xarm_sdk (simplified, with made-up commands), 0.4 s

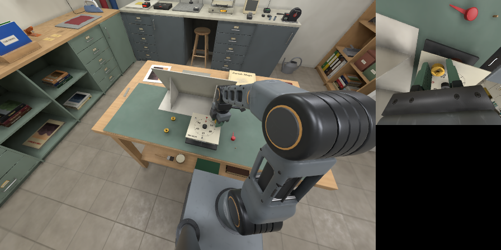R 420 130 99, 0 0 -100, -87 -50 0, 34. Camera 9 184 630, 55 14 -83, 25 -97 0
arm.set_servo_cartesian([420.2, 129.8, 99.0, -179.9, -0.2, -60.3])
arm.set_gripper_position(306)

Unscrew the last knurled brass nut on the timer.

arm.set_servo_cartesian([420.5, 130.5, 99.0, -180.0, -0.2, -84.9])
arm.set_gripper_position(188)
